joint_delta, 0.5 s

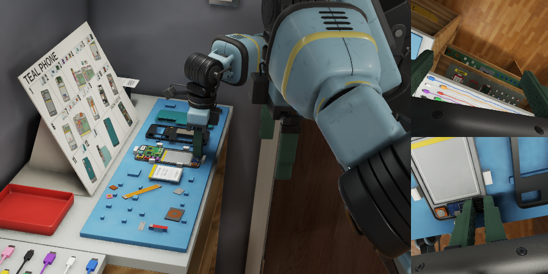R joints 121 87 -96 127 -92 87 55, 372 -409 31, 0 0 -100, -26 -97 0, 12. L joints 160 40 -82 114 -46 106 -97, 330 157 335, 0 0 -100, 0 100 0, 110. Torso joints 377. Base. Camera 538 923 744, -12 -88 -45, -99 10 7

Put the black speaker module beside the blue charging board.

R498500499500498498500515 B500500500
